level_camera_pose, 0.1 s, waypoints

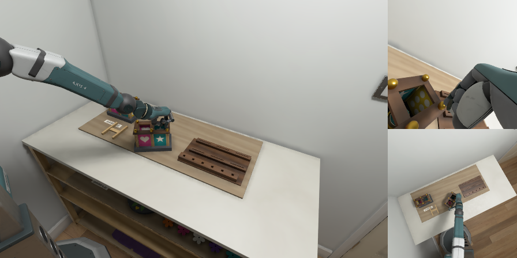R -98 577 748, 21 97 14, 82 -26 51, 0, tips 21 44 80, 17 47 124, 6 44 75. Base. Camera 724, 3 62 79, 100 -4 0
R476644437521597514582474551000t500500500i500500500m500500500 B500500500

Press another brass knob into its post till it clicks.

R473642437521597514582474551000i500502501
